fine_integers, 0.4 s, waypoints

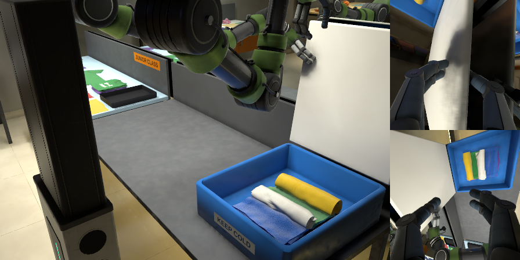R 631 -102 1462, 29 0 -96, -95 11 -29, 55, tips 0 -36 146, 12 35 147, -12 36 147. L 882 88 1298, 26 -73 -64, 89 43 -13, 23, tips 0 17 144, 12 -19 147, -12 -26 147. Base. Camera -266 -772 1644, 51 75 -42, 82 -58 -4
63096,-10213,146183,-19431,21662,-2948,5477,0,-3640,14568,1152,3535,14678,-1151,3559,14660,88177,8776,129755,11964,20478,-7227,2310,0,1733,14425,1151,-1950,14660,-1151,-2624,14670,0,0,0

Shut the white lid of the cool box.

63213,-10217,146127,-19437,21668,-2945,5506,0,-3668,14570,1152,3571,14683,-1152,3531,14702,87219,8811,129831,11949,20263,-6863,810,0,1377,14323,1151,-1495,14500,-1152,-1738,14492,17,-12,0
